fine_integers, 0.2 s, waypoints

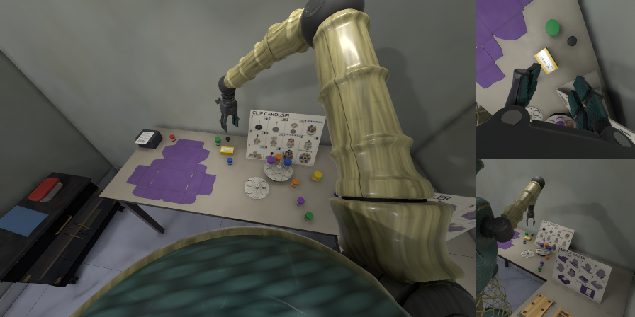R 870 -111 207, -1 0 -100, 42 -91 0, 62. Base. Camera 127 -15 780, 64 -13 -76, -19 -98 0
87037,-11141,20718,-30692,-6685,212,6191,0,0,0

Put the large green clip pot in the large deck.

89503,-8211,17540,-30671,-6543,32,6191,-4,0,-5
